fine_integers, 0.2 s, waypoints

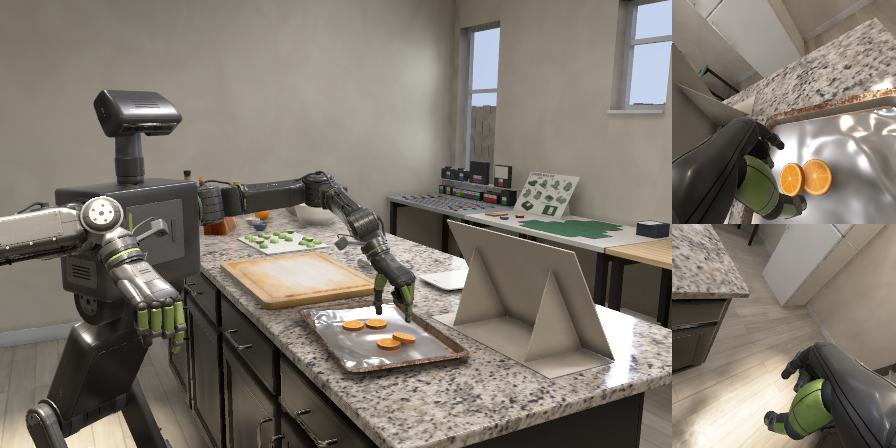R 428 -284 170, 0 0 -100, 100 0 0, 30, tips 15 15 125, 15 78 125, 7 44 74, -9 41 66, -21 39 60. L 573 275 83, 0 0 -100, -99 15 0, 44, tips 15 -7 124, 15 -87 126, 6 -44 74, -10 -41 66, -21 -39 60. Base. Camera 1152 -896 534, -52 83 -18, 85 53 0
42819,-28414,16969,-22179,-22236,94,3026,1549,1547,12490,1532,7758,12546,656,4388,7432,-947,4053,6603,-2103,3865,5986,57345,27464,8268,-20466,23828,-15,4388,1518,-674,12446,1495,-8744,12568,631,-4379,7395,-980,-4061,6622,-2144,-3884,5971,0,0,0

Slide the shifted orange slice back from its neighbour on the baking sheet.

42802,-28389,16982,-22183,-22240,114,3014,1553,1555,12491,1535,7763,12544,654,4414,7367,-950,4060,6597,-2053,3874,5917,56950,26823,6818,-18407,25360,-55,4399,1520,-633,12445,1498,-8772,12567,632,-4380,7406,-984,-4063,6573,-2123,-3879,5973,-14,8,0
